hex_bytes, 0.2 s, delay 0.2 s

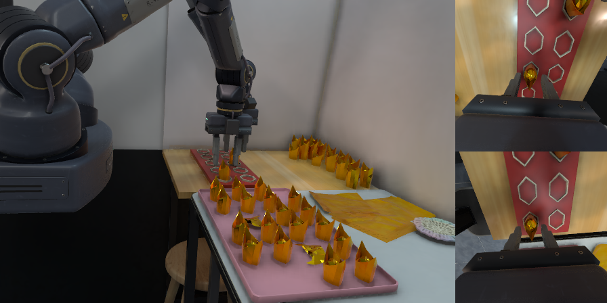R 16 264 991, 0 100 0, 97 0 24, 42. L 43 265 1145, 0 100 0, -97 0 -26, 42. Base. Camera 322, 2 24 97, 100 -8 0

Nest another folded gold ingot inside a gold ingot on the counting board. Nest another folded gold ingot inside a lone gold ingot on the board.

5BC8347508008008009ED9B686A7498088068339D3800800800
